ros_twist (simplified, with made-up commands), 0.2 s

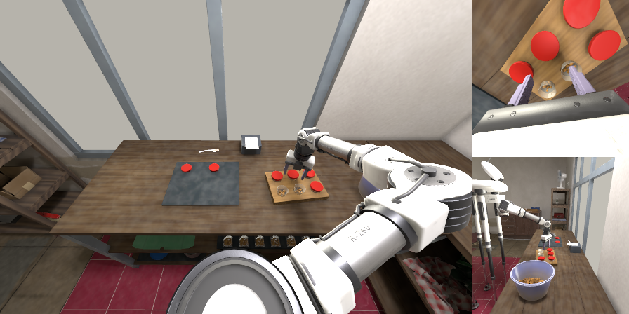R 719 -286 864, -1 0 -100, -44 -90 1, 71. Base. Head -1 45. Camera 251 -1 1456, 70 -1 -71, -1 -100 0

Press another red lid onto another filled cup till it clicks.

twist: {linear: {x: 0.070, y: 0.222, z: -0.003}, angular: {x: 0.01, y: 0.00, z: 0.30}}
gripper: {position: 0.071}
cmd_vel: {linear: {x: 0.000, y: 0.000}, angular: {z: 0.00}}
head: {pan: 0.00, tilt: 0.00}
